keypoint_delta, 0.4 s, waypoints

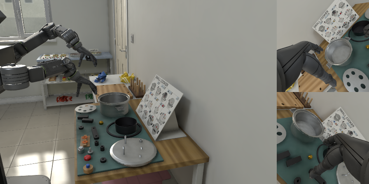R -293 424 1183, 3 100 0, 89 -3 46, 81, tips 13 -10 103, 18 89 104, 3 90 105, -11 90 102, -24 88 86. L -318 303 1375, 0 100 0, -100 0 -9, 81, tips 13 11 103, 20 -89 104, 5 -90 105, -8 -33 56, -18 -33 50. Base. Camera 624, 0 33 94, 100 0 0

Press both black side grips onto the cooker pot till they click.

R502500497489498504493504498t500500500r500500500l500500500 L500500500500499500500499500t500500500i500500500m500500500r500500500l501501500
